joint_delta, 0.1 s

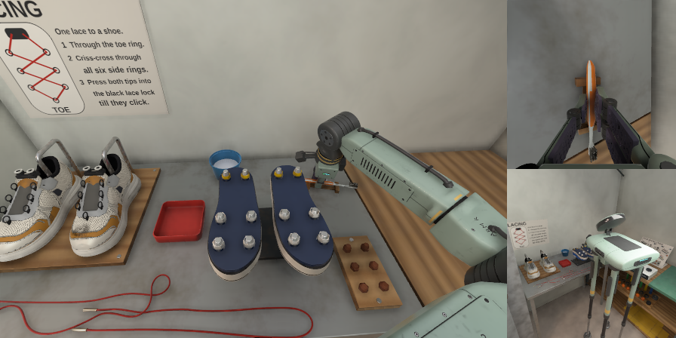R joints 68 93 -84 104 81 -80 133, 785 -146 26, 34 -4 -94, 93 -9 34, 12. Torso joints 598. Base. Head 6 40. Camera 241 9 517, 76 8 -64, 10 -99 0

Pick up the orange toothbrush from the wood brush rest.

R480506501467529473484488 E500499
